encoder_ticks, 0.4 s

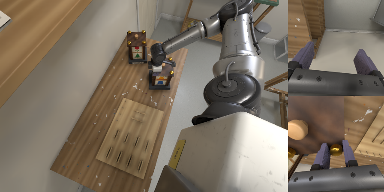R joints 48 87 -84 119 68 -60 6, 319 -461 218, 0 0 -100, -52 85 -1, 32. L joints 78 101 -105 122 77 -66 23, 279 518 287, 0 0 -100, 0 100 0, 94. Torso joints 618. Base. Head -62 68. Camera 186 -50 861, 17 -33 -93, -89 -46 0
2594,3034,1092,3398,2826,1363,2117,32,2935,3200,855,3439,2925,1293,2314,94,618,0,0,2048,1339,2827

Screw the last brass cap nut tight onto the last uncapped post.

2583,3034,1104,3397,2828,1364,1513,32,2935,3200,855,3439,2925,1293,2314,94,618,0,0,2048,1339,2827
